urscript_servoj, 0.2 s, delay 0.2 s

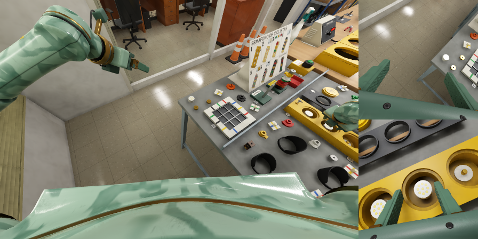R joints 55 78 -88 60 63 -45 -81, 364 -792 70, 19 -62 -76, -96 -29 0, 56. L joints 75 47 -63 119 84 -89 -113, 521 139 318, 61 -32 -73, -46 -89 0, 98. Torso joints 423. Base. Camera 108 -5 586, 53 -3 -85, -6 -100 0
servoj([0.9614, 1.3679, -1.5435, 1.0396, 1.0953, -0.7916, -1.4113]) # right
rq_move(124) # right
servoj([1.3170, 0.8129, -1.0980, 2.0777, 1.4596, -1.5498, -1.9709]) # left
rq_move(27) # left
set_torso([0.423])
set_base([0.000, 0.000, 0.0000])

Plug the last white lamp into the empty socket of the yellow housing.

servoj([0.9852, 1.4487, -1.5036, 1.4152, 1.0418, -0.9730, -1.3127]) # right
set_base([0.000, 0.000, 0.0001])
